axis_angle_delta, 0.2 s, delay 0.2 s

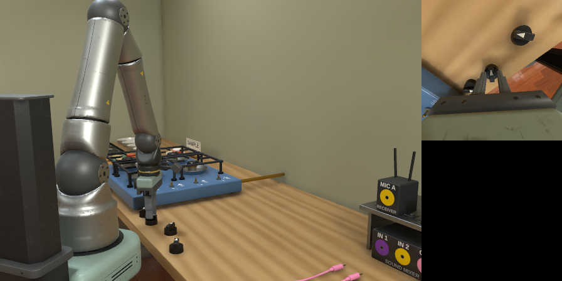R 346 13 884, 1 0 -100, -97 -24 -1, 25. Base. Camera -657 -598 1307, 91 38 -17, 38 -93 -1

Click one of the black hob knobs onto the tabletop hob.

position: 0.1 0.0 -0.5; rotation: 0.11 -0.51 0.85 0.1
base: 0.0 0.0 0.0
